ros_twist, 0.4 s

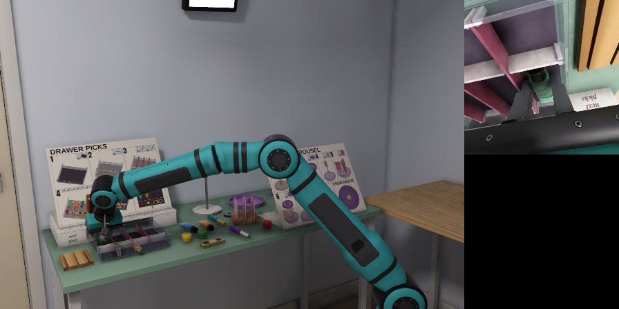R 874 538 32, 42 -15 -89, 33 94 0, 27. Base. Camera -419 1305 618, 66 -73 -20, -75 -67 -2

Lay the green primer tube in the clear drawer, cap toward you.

twist: {linear: {x: -0.002, y: 0.000, z: -0.001}, angular: {x: -0.01, y: -0.02, z: 0.00}}
gripper: {position: 0.037}
cmd_vel: {linear: {x: 0.000, y: 0.000}, angular: {z: 0.000}}
